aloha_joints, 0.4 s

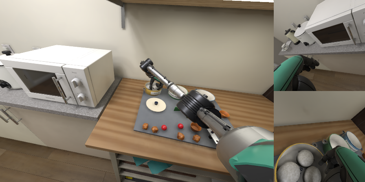R joints 73 27 -44 52 13 -106 95, 641 -399 60, 1 -1 -100, -4 -100 1, 35, tips 15 12 125, 15 81 126, 6 44 74, -10 40 66, -21 39 59. L joints 100 84 -53 124 84 -97 46, 419 331 313, 0 0 -100, -98 -17 0, 96, tips 15 12 123, 21 -106 124, 4 -106 125, -13 -107 122, -28 -104 102. Torso joints 224. Base. Camera 151 -33 460, 74 -32 -59, -36 -93 5
[1.741, 1.471, -0.921, 2.169, 1.460, -1.700, 0.808, 1.00, 0.015, 0.012, 0.123, 0.021, -0.106, 0.124, 0.004, -0.106, 0.125, -0.013, -0.107, 0.122, -0.028, -0.104, 0.102, 1.275, 0.480, -0.763, 0.913, 0.230, -1.852, 1.661, 0.37, 0.015, 0.012, 0.125, 0.015, 0.081, 0.126, 0.006, 0.044, 0.074, -0.010, 0.040, 0.066, -0.021, 0.039, 0.059, 0.224, 0.000, 0.000, 0.000]

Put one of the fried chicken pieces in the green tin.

[1.739, 1.473, -0.923, 2.171, 1.458, -1.697, 0.809, 1.00, 0.015, 0.012, 0.123, 0.021, -0.106, 0.124, 0.004, -0.106, 0.125, -0.013, -0.107, 0.122, -0.028, -0.104, 0.102, 1.291, 0.671, -0.925, 1.309, 0.476, -2.013, 1.767, 0.37, 0.015, 0.012, 0.125, 0.015, 0.081, 0.126, 0.006, 0.044, 0.074, -0.010, 0.040, 0.066, -0.021, 0.040, 0.059, 0.225, 0.000, 0.000, 0.000]
